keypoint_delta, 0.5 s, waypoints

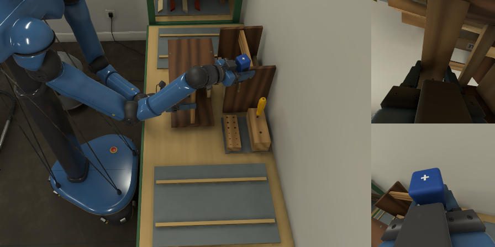R 232 887 910, 86 25 44, 43 10 -90, 46. L 34 1122 956, 100 1 5, -5 6 100, 58. Base. Camera 1278, 0 80 59, 100 0 0

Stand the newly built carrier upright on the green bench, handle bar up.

R601610468529529441496519449 L497403546501528476498466515 B500500500
